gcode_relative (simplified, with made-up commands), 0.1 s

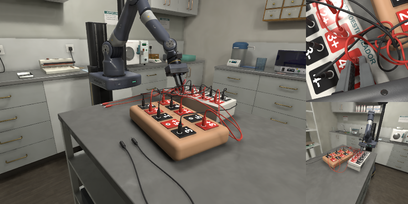R 619 62 947, 52 -11 -85, -22 -98 0, 11. Base. Camera 1148 -602 1170, -70 63 -34, 66 75 2

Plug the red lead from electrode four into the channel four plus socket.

G91 G1 X0.0 Y0.0 Z0.0 A0.0 B0.0 C0.0 S25.7
